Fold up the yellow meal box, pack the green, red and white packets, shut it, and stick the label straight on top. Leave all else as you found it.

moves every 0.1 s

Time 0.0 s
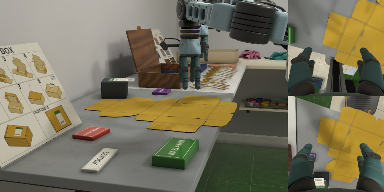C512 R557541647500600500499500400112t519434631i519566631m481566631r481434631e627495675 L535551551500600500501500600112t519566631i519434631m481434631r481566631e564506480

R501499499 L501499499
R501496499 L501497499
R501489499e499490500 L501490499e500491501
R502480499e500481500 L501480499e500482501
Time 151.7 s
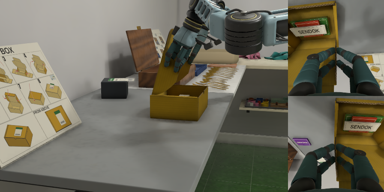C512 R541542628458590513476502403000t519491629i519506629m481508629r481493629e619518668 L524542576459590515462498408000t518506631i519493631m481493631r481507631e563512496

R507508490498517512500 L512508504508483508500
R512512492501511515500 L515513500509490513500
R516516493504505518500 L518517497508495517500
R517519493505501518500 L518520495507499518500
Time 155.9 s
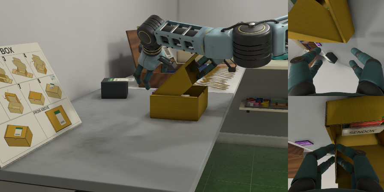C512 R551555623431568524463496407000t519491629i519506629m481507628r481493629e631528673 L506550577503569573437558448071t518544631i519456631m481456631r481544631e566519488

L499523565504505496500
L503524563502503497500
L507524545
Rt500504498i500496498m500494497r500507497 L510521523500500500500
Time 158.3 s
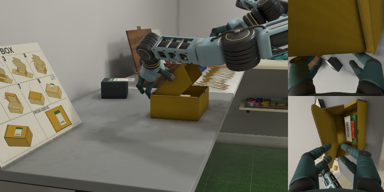C512 R561528588424560525551579466023t519481631i519519631m481519631r481481631e606483649 L509561596508567574437561452072t518544631i519455631m481456631r481544631e564523507

R479475471514487497500
R489486484
L502500500
hold
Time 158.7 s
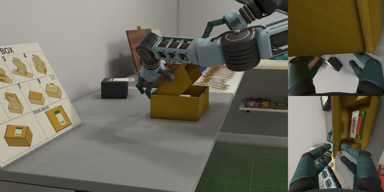C512 R555522580423560524557580482023t519481631i519519631m481519631r481481631e605479642 L509561596508567574437561452072t518544631i519455631m481456631r481544631e564523506

hold
Li500503500
R496500502499500497500t500501500i500497499m500498500r500502500
R485501504498501493500t500506498i500489496m500491497r500510497 L502500500501501500500
R479504506497502491500t500505500i500495500m500496500r500505500
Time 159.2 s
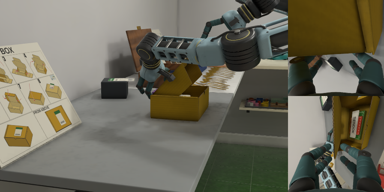C512 R554522581425562524559579481018t519482631i519516630m481517630r481483631e605480643 L509561596508567574437561452072t518544631i519456631m481456631r481544631e564523506

R479510506i500497501m500497501r500504501 L502500500501502499500
R485511505t500502501i500499501m500499501r500501501
Rt500501500r500502500
Rt500507497i500490496m500490496r500510496
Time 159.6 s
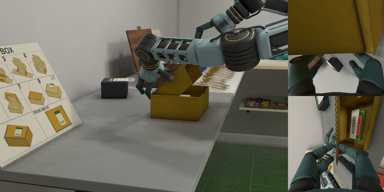C512 R548525582429567524563575479011t518486631i519513631m481514631r481487631e604482643 L509562596510566574437562453072t518544631i519456631m481456631r481544631e564523507

Rt500502499i500497499m500497499r500503499
Rt500504498i500493497m500493497r500507497
Rt500507498i500488495m500489495r500512495 L502499500
Rt500511495i500483491m500483491r500518491
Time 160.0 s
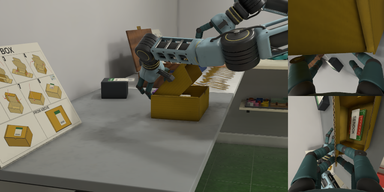C512 R547526582429566524563575479000t519492629i519507629m481508628r481493629e604482643 L509561596510566574437562454071t518544631i519456631m481456631r481544631e564523507

Rm500484492 Li500502501
R503502499501500504500
R507506498504500510500
R511510497505500514500 L502500500500500501500
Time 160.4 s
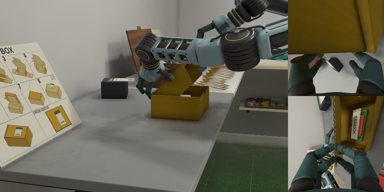C512 R548527582425561525558579480000t519493628i519506628m481507628r481493629e604482643 L510561596510566574437562454071t518544631i519457632m481456631r481544631e564523507

R512512497505500515500 L502500501499500502500
R511513497505500514500 Li500501500
R510513497504500513500e496498486
R508512497504500513500e497492482 Li500500499
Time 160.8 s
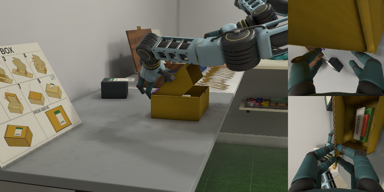C512 R551531581416547528545588485000t519492628i519506628m481507628r481493629e603483639 L510561596509567574436561453070t518544631i519458632m481456631r481544631e564523507

R504511499505500513500e499485479 L501499500501500499500i500499499
R501510500505500513500e499485477
R500510501505500512500e500485475 Li500498500
R499511501505500513500e499489471 L500499500501500499500i500499500
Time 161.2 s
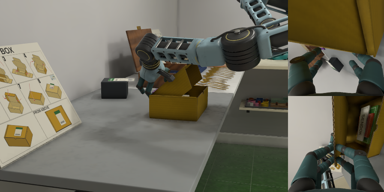C512 R552533581410533530531594489000t519492629i519506628m481506628r481493629e602478632 L510561596510566574436562454071t518544631i519457631m481456631r481544631e564523507

R498513502506500516500e498495467 L501499499502500499500
R496516502506500516500i500486493m500487493r500517490e495506469 L500499499502499498500t501499501
R495519502505500512500e494513476 L500500499502499498500
R495521502503500508500i500488495m500489495r500519490e494515483
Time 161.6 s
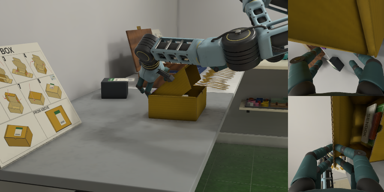C512 R552537581406516531515599495000t519491629i519504627m481504626r481491629e601478622 L509561596511564576437563456075t518548631i519456631m481456631r481544631e564523508

R494523502i500488494m500488495r500518491e495515488 Lt501496500
R492523503 Lt501495500
R491522503 Lt501498500i500502500m500502500r500499500
R492517503i500485491m500486492 Lt500495500i500508500m500507500r500493500
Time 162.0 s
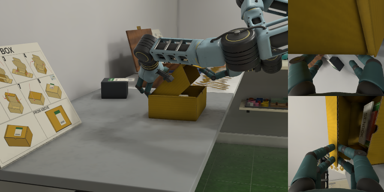C512 R550544581406512531512599496000t519492628i519507629m481507629r481492629e600483618 L509561596511563576437564456074t519546631i519456631m481457631r481543631e564523508

R494511503 Lt500494500i500510500m500510500r500491500
R496506502t500508497i500482490m500483490r500517492 Li500508500m500506500r500493500
Li500506500m500501500r500499500
Lt500496500i500504500m500497500r500503500
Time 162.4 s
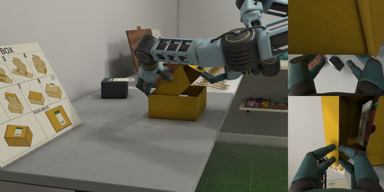C512 R549546582406512531511599496000t519492628i519508629m481508629r481492629e599485618 L509561596511563577438564456072t518545631i519457631m481463631r481537631e564523508

Rt500507498i500480489m500481489r500516493 Li500503500m500496500r500504500
R499502501499501497500t500505498i500485492m500486492r500512495 Lt501497500i500502500m500496500r500504500
R501507500498501494500t500502500i500495498m500495498r500504499 L503502500498500500500t501498500m500497500r500503500
R503514500497501489500t500499500i500501500m500501500r500499500 L503502500497500501500i500501500m500497500r500503500
R502517500496500486500t500497500i500503500m500503500r500497500 L504502501497500502500
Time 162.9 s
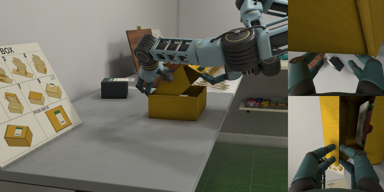C512 R550548582406516531515599495002t519491628i519510630m481510630r481491629e599485619 L509561596511564576437564455072t518545631i519457631m481459631r481541631e564523508

R501517500495500485500t500495500i500504499m500503499r500495500 L504501501497499503500
R500516501495500485500t500486501i500513499m500513499r500487501
R500516500495500485500t500488502i500510500m500510500r500490502 L503501500498499501500
R500518500494500484500t500477501i500520500m500520500r500477501 L503501500498500501500i500500501r500501500
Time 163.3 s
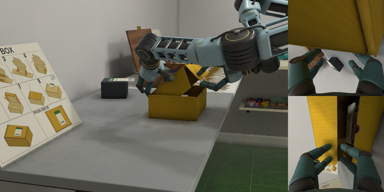C512 R550554581410532529531595490025t519479630i519520630m481520630r481480629e599486623 L509561596509566574435561454072t518545630i519456630m481458631r481542631e564523507

R500521500494500482500t500486502i500514501m500514501r500477501 L504502501496500503500t500499501m500499500
R500521501493500481500t500492501r500479500 L506503503494500506500
R500519501494500480500r500485500 L507504504491501509500
R504517500493501480500e502501517 L507504505490501510500
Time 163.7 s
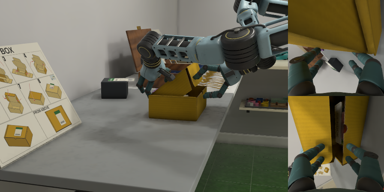C512 R551561581418551527549586484052t519466631i519534631m481533631r481460630e599487628 L510561596507570571432556452074t518545631i519455631m481457631r481543631e564522507

R508515499493500480500 L507505505489501511500t500497500i500504500m500502500r500498500
R511514497494500483500r500497501 L507506504490500510500t500494500i500511500m500509500r500491500
R512512497495500486500r500498501 L507506504491500510500t501493500i500513500r500490500
R514506496r500499502 L506507504491500511500t501496500i500506501m500502500r500498500
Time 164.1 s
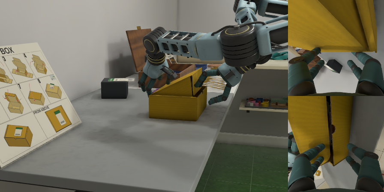C512 R554566580430567523564574479052t519466631i519534631m481534631r481460630e600488631 L511562597500577564427543447072t518544631i519456630m481463631r481537631e563520506

R515499496r500499501 L506508504490500511500t501496500i500509501m500502500r500498500
R513492497r500498501 L506509504490500512500t500497500i500508501m500499500r500501500
R509487498r500499501 L506508504490499513500t500498500i500508501
R506485499r500503500 L505507504491499512500
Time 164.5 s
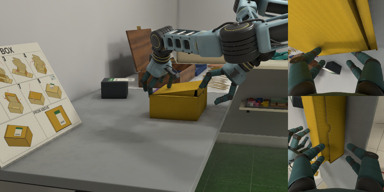C512 R558565579432570522567571478052t519466631i519534631m481534631r481460632e600487632 L512564598491583556422529444069t518543631i519457631m481464631r481536631e563518506

R504485499r500505500 L505506503493499511500i500506500
Rr500505499 L504505503m500499500r500501500
R502494500 L503502502497499504500
L500492502t501499500i500501501m500496500r500504500
